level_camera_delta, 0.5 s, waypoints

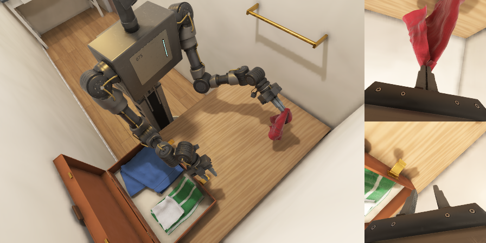R 1 968 231, 50 81 -31, 86 -41 31, 41. L 377 886 532, 59 45 -67, 75 0 66, 2. Base. Camera 1927, -12 87 48, 99 14 0

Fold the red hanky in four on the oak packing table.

R494500498494488502500 L430460440486536494499 B500500500
